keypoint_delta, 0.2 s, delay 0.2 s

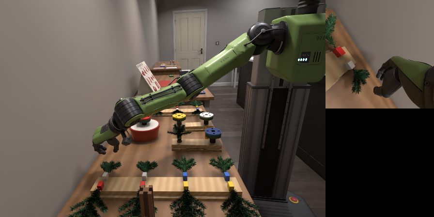R -218 358 590, -1 88 48, -100 -2 1, 26, tips 15 26 124, 23 67 125, 6 68 125, -10 40 66. Base. Camera 1170, -2 32 95, 100 5 0

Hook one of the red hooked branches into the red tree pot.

R510491458493519461493516461t500500500i500500500m500500500r500500500 B500500500
